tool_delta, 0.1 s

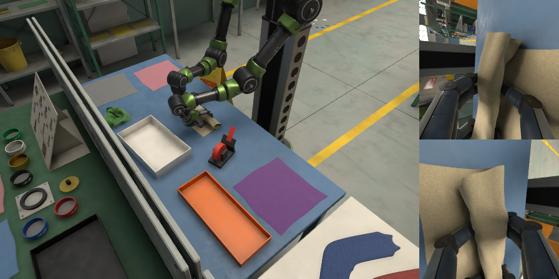R -105 917 1130, 51 76 39, 61 -64 46, 20, tips 0 -18 145, 12 18 147, -12 19 147. L -33 910 1034, 73 46 51, -36 89 -28, 12, tips 0 15 145, 12 -13 145, -12 -16 146. Base. Camera 944, -2 72 69, 100 3 0

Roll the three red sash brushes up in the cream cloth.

R499499498486500500499t500501499i500499500m500499499 L500500501500500500488t500492497i500504498m500507498 B500500500
